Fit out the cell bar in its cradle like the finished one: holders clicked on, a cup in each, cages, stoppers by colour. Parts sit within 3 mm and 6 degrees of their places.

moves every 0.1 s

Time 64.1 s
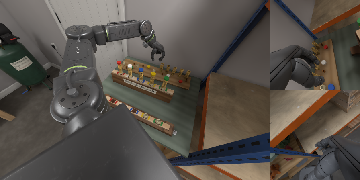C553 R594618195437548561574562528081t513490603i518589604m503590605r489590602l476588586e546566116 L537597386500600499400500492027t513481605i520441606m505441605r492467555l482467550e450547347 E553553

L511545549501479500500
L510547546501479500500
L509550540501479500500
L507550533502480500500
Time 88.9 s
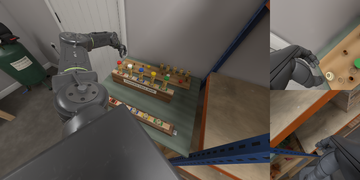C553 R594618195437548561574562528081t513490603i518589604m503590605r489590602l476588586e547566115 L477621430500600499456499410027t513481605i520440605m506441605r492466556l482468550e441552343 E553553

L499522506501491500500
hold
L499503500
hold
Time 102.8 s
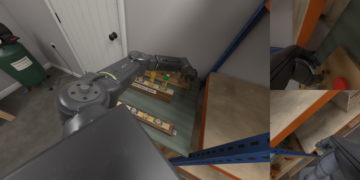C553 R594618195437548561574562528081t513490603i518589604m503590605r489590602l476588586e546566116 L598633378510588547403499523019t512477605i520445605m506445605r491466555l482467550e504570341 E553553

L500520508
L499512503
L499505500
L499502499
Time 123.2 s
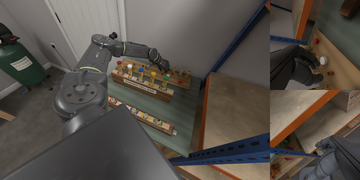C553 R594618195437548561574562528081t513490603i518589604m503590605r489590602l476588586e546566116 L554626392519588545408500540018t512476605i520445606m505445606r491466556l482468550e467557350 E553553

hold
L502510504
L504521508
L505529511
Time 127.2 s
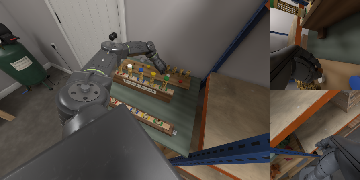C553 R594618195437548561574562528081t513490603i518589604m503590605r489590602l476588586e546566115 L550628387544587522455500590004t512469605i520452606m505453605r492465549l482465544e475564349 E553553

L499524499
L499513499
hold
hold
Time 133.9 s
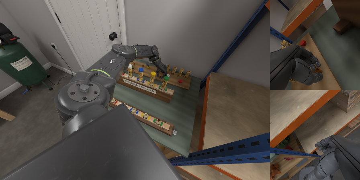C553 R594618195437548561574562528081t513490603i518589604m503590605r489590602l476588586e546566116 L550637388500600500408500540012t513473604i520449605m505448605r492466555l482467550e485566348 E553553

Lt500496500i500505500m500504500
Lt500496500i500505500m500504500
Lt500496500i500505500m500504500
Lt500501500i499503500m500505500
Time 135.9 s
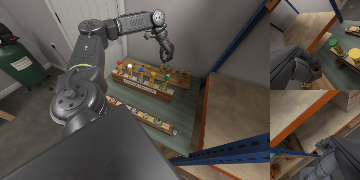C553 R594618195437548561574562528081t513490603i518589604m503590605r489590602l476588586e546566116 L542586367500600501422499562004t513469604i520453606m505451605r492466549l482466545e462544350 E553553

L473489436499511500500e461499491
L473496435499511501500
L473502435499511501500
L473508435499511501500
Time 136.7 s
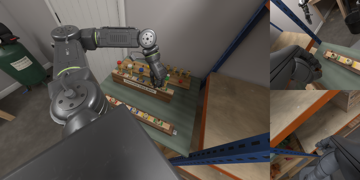C553 R594618195437548561574562528081t513490603i518589604m503590605r489590602l476588586e547566116 L525591325500600501440499580004t513469604i520453606m505451605r492466549l482466545e441546343 E553553

L478541447499510500500
L481549455499511500500
L484553463499511500500
L489552474499510500500
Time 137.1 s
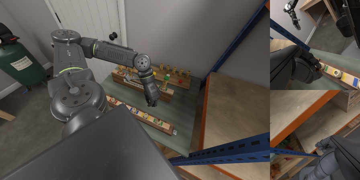C553 R594618195437548561574561528081t513490603i518589604m503590605r489590602l476588586e547566116 L519608310500600501450499587004t513469604i520453606m505451605r492466549l482466545e438549342 E553553

L493547484499508500500
L496537493
L498526497
L499514499
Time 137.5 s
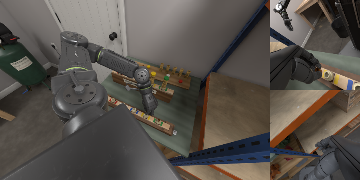C553 R594618195437548561574562528081t513490603i518589604m503590605r489590602l476588586e547566116 L517620307500600500455500589004t513469604i520453606m505451605r492466549l482466545e442552344 E553553

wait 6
L500500500
hold
hold
hold
L498507500
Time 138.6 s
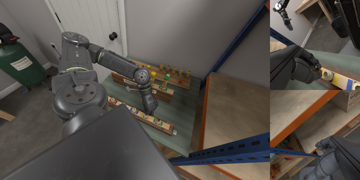C553 R594618195437548561574562528081t513490603i518589604m503590605r489590602l476588586e547566116 L518621307500600500455500589004t513469604i520453606m505451605r492466549l482466545e442552344 E553553

L497514501e505500502
L498516501
L499512501
L499508500
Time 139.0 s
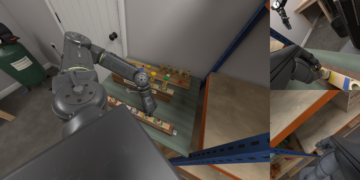C553 R594618195437548561574562528081t513490603i518589604m503590605r489590602l476588586e547566116 L517626308500600500455500589004t513469604i520453606m505451605r492466549l482466545e444553345 E553553

L499506499
L499504499t500494499r500499499l500500499
hold
hold
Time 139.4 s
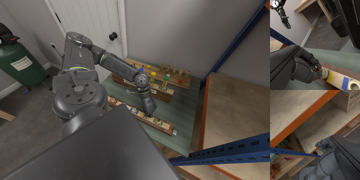C553 R594618195437548561574562528081t513490603i518589604m503590605r489590602l476588586e547566116 L517628307500600500455500589005t512470605i520453606m505451605r492465549l482466544e444553345 E553553

hold
L499501500
L499502500t501495498i499503499
Lt500498500i500501500m500501500
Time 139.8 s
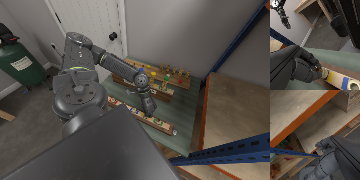C553 R594618195437548561574562528081t513490603i518589604m503590605r489590602l476588586e547566116 L517628307500600500455500589005t512470605i520453605m505451605r492465548l482466544e444553345 E553553

Lt500501500i500499500m500499500
Lt500501500i500499500m500498500
Lt500502500i500498500m500498500
Lt500503500i500497500m500497500
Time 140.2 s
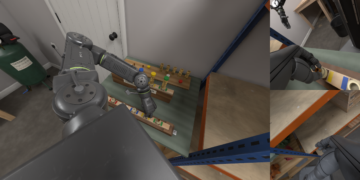C553 R594618195437548561574562528081t513490603i518589604m503590605r489590602l476588586e547566116 L517628307500600500455500589008t512471605i520452606m505449605r492465548l482466544e445553345 E553553

Lt500504500i500495500m500496500
Lm500497500r500500502l500500501
Lm500499500r500500503l500502502
Lt501500500r500501503l500501504
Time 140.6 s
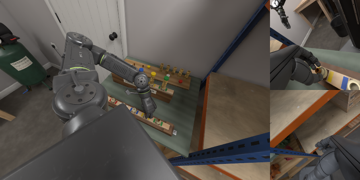C553 R594618195437548561574562528081t513490603i518589604m503590605r489590602l476588586e547566116 L517628307500600500455500589016t512475605i520447606m505446605r492465550l482466545e445553345 E553553

L500498500t501501500i500498500m500499500
L500489500500499500500t501502500i500497500m500498500r500500502l500500503
L500476501500497500500r500500502
L499459505500490500500
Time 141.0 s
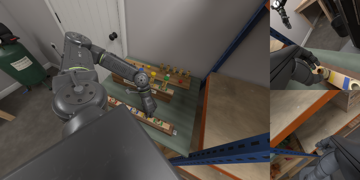C553 R594618195437548561574562528081t513490603i518589604m503590605r489590602l476588586e547566116 L517625308500600500454500589019t513477605i520445606m505445605r492465553l482467549e443552344 E553553

L499446512500484500500r499500502l501500501
L499441523500479500500
L499441532500477500500
L500446542500476500500l500500501
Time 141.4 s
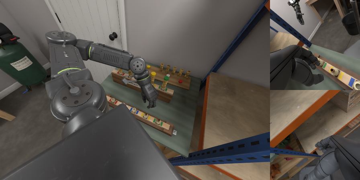C553 R594618195437548561574562528081t513490603i518589604m503590605r489590602l476588586e547566116 L518607314500600500436500577020t513477605i520444606m505444605r491465554l482467550e433549339 E553553

L501451550500476500500r500501501
L501457556500476500500
L501463561500476500500
L501470564500476500500
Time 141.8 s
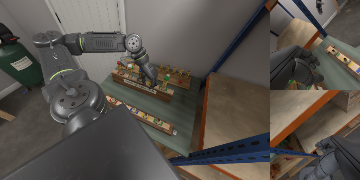C553 R594618195437548561574561528081t513490603i518589604m503590605r489590602l476588586e547566116 L518591332500600500417500556020t513477605i520444606m505444605r491466555l482467550e428547335 E553553

L501476567500476500500
L501482569500477500500
L501488570501477500500
L501495570501476500500
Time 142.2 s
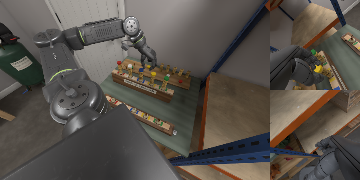C553 R594618195437548561574561528081t513490603i518589604m503590605r489590602l476588586e547566116 L518584355500600499405500532020t513477605i520444606m505444605r491466555l482467550e430547337 E553553

L501503570501476500500
L501512569501476500500
L501520568501476500500
L501527566501476500500
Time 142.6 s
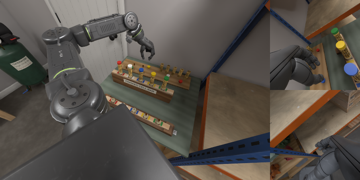C553 R594618195437548561574561528081t513490603i518589604m503590605r489590602l476588586e547566116 L519587378500600499400500504020t513477605i520444606m505444605r491466555l482467550e435546340 E553553

L501533563502476500500
Re500501500 L501537561502476500500e526502513
L500541558502476501500
L500543556502476501500
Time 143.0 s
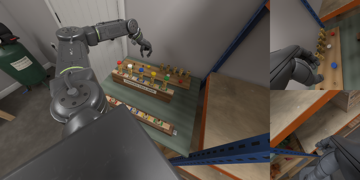C553 R594618195437548561574562528081t513490603i518589604m503590605r489590602l476588586e547566116 L519599400500600499403500477020t513477605i520444606m505444605r491466555l482467550e444547345 E553553

L500547552501476501500
L500550547502477500500
L500551540502478500500
L499546528502481500500
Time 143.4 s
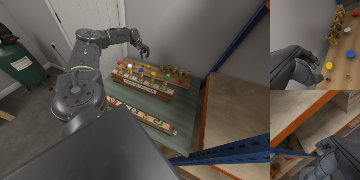C553 R594618195437548561574562528081t513490603i518589604m503590605r489590602l476588586e546566116 L519615416500600499412500452020t513477605i520444606m505444605r491466555l482467550e457552349 E553553

L499537516502486500500
L499523507501491500500
hold
hold
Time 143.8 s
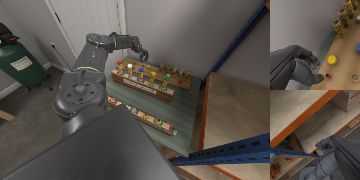C553 R594618195437548561574561528081t513490603i518589604m503590605r489590602l476588586e546566115 L519625421500600499420500441020t513477605i520444606m505444605r491466555l482467550e462556349 E553553

hold
hold
L499511499
L498522499
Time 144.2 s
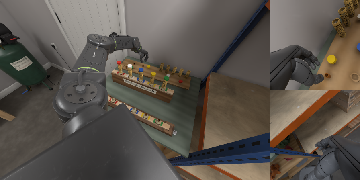C553 R594618195437548561574562528081t513490603i518589604m503590605r489590602l476588586e546566116 L519627421500600500420500440020t513477605i520444606m505444605r491466555l482467550e463557350 E553553

L498529499
L499527499
L499520499
L499512499
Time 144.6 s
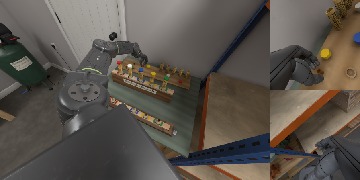C553 R594618195437548561574562528081t513490603i518589604m503590605r489590602l476588586e546566115 L519636421500600500420500440020t513477605i520444606m505444605r491466555l482467550e466562349 E553553

L499505500
hold
hold
Lt500496500i500504500m500503500
Lt500494500i500507500m500505500
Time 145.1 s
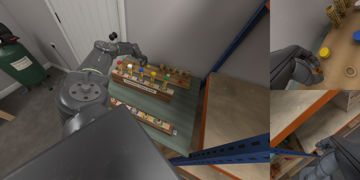C553 R594618195437548561574562528081t513490603i518589604m503590605r489590602l476588586e546566116 L519637421500600500420500440019t513477605i520444606m505445605r491466555l482467550e467563349 E553553

Lt500494500
Lt500494500i500507500m500505500
Lt500494500i500507500m500505500
Lm500505500
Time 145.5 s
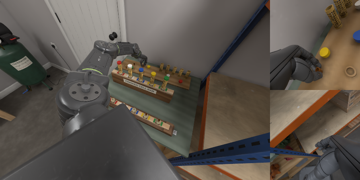C553 R594618195437548561574562528081t513490603i518589604m503590605r489590602l476588586e546566116 L519636421500600500420500440006t512471605i521452606m505451605r491466555l482467550e467563349 E553553

Lt500499499i499501499m500505500
Lt501494498i498506498m500501499
Lt501489496i498507497m500502498r500500498l500500498
Lt501489497i499507498l501500498
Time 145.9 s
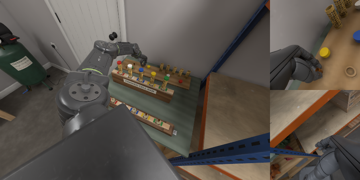C553 R594618195437548561574562528081t513490603i518589604m503590605r489590602l476588586e546566116 L519636421500600500420500440005t512470605i521453606m505453605r491466555l482467550e467563349 E553553

L500498499t501491498i499505499r500500497
L499489498501501500500t502492498l501500498
L499478497501503500500t503492498r500500498e490484502
L498462491501508500500i498506498r500499498
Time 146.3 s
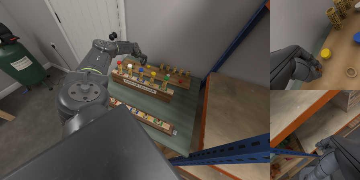C553 R594618195437548561574562528081t513490603i518589604m503590605r489590602l476588586e546566115 L519634421500600501419500441004t511469605i521453607m505452605r491466552l482467547e465561349 E553553

L497450484500514500500
L495444474500518500500l500499499
L493443466500520500500m500504499r500499499
L492446459499521500500t503491497i498507497l500499499
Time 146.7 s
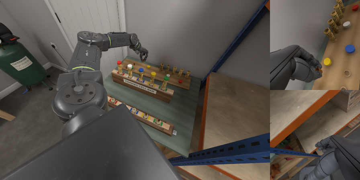C553 R594618195437548561574562528081t513490603i518589604m503590605r489590602l476588586e546566116 L518617414500600501410500457004t512469605i521453607m505452605r491465551l482467546e454552348 E553553

L492449455499521500500r500499498l500499499
L492452452499522500500t503490497l500499498
L491454449499521500500i498506498
L490457447499522501500
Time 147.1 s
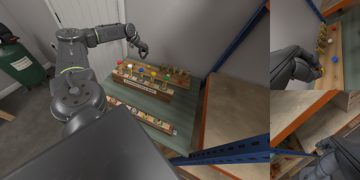C553 R594618195437548561574562528081t513490603i518589604m503590605r489590602l476588586e547566116 L515600398500600501402500480004t512470605i521454606m506452606r492464549l482466545e441548343 E553553

L489460445499521501500
L489463443499522500500
L489467441499521500500
L489472438499522500500e476502483
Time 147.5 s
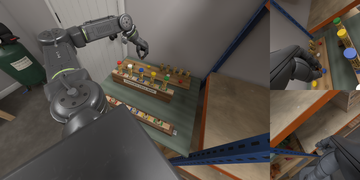C553 R594618195437548561574562528081t513490603i518589604m503590605r489590602l476588586e547566116 L512588379500600502400500504004t512469605i521453606m506452606r492464549l482465544e431547337 E553553

L489479437499522501500e477503483
Re499501500 L488489435499522500500e479506483
L488500435499521501500
L488513436498521500500
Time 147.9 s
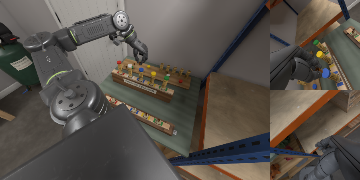C553 R594618195437548561574562528081t513490603i518589604m503590605r489590602l476588586e547566116 L508583358500600502404499529004t512469605i520453606m506452606r492464549l482465544e423548331 E553553

L489523438498521501500
L489530441498522500500
L490535443499522500500
L490539446499522500500
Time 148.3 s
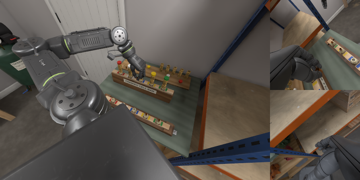C553 R594618195437548561574561528081t513490603i518589604m503590605r489590602l476588586e547566116 L505592338500600501414499552004t512469605i521453606m506452606r492464549l482465544e417549326 E553553

L491543449499521500500
L491547454499521501500
L492550459499520500500m499504498e507501506
L494548469499518500500e511503511
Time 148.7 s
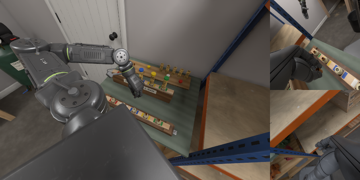C553 R594618195437548561574561528081t513490603i518589604m503590605r489590602l476588586e547566116 L502607321500600501430499571004t512469605i520453606m505452606r492464549l482465544e417548326 E553553

L496543479499515500500
L498533489500510500500
L499524495
L499513498
